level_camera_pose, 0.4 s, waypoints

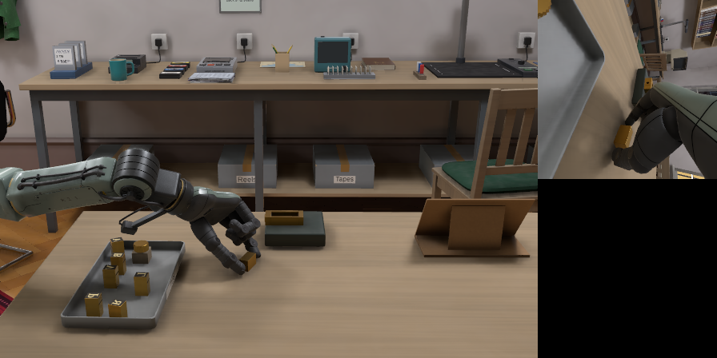R -47 532 1064, 61 74 -27, 40 0 92, 27, tips 20 24 148, 20 88 150, 8 52 88, -13 49 79. Base. Camera 550, 0 33 94, 100 1 0
R488633516561574473540500592027t500500500i500500500m500500500r500500500 B500500500

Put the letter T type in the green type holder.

R488628516557574465552500585027r500500499
